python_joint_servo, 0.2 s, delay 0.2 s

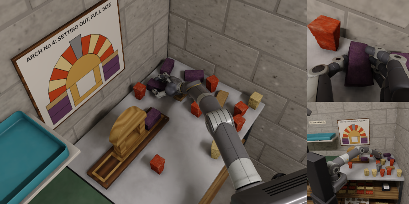R joints 7 78 -11 46 84 44 -43, 995 -27 45, 76 41 -50, 57 -79 22, 52, tips 0 -37 175, 30 26 176, 0 39 178, -30 33 178. Torso joints 734. Base. Camera -118 476 1376, 59 -25 -77, -40 -92 -1
arm.servo_j([0.115, 1.356, -0.196, 0.804, 1.470, 0.770, -0.752])
arm.gripper.move(0.052)
arm.move_thumb(0.000, -0.037, 0.175)
arm.move_index(0.030, 0.026, 0.176)
arm.move_middle(0.000, 0.039, 0.178)
arm.move_ring(-0.030, 0.033, 0.178)
torso.move(0.734)
base.move(0.000, 0.000, 0.000)

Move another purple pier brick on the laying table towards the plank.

arm.servo_j([0.107, 1.238, -0.272, 0.875, 1.261, 0.933, -0.714])
arm.gripper.move(0.037)
arm.move_thumb(0.000, -0.015, 0.169)
arm.move_index(0.030, 0.022, 0.176)
arm.move_middle(0.000, 0.020, 0.175)
arm.move_ring(-0.030, 0.022, 0.176)
